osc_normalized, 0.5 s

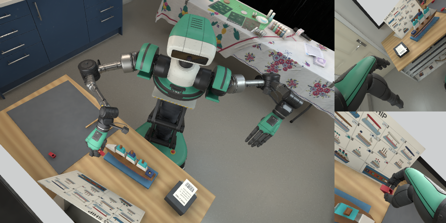R 542 -263 182, 1 2 -100, 96 -28 1, 12, tips 15 33 124, 23 61 125, 6 60 125, -10 42 56, -22 41 51. L 297 412 364, 0 0 -100, -87 49 1, 96, tips 15 12 123, 21 -106 124, 4 -106 125, -13 -107 122, -28 -104 102. Base. Camera 894 -8 1146, -59 -1 -81, -25 95 17

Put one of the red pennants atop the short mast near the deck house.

[-0.014, 0.699, 0.299, 0.005, -0.010, 0.049, 1.00, 0.000, 0.000, 0.000, 0.000, 0.000, 0.000, 0.000, 0.000, 0.000, 0.000, 0.000, 0.000, 0.000, 0.000, 0.000, 0.000, 0.000, 0.000, 0.000, 0.000, 0.000, -1.00, 0.000, 0.000, 0.000, 0.000, 0.000, 0.000, 0.000, 0.000, 0.000, 0.000, 0.000, 0.000, 0.000, 0.000, 0.000, 0.000, 0.000, 0.000]
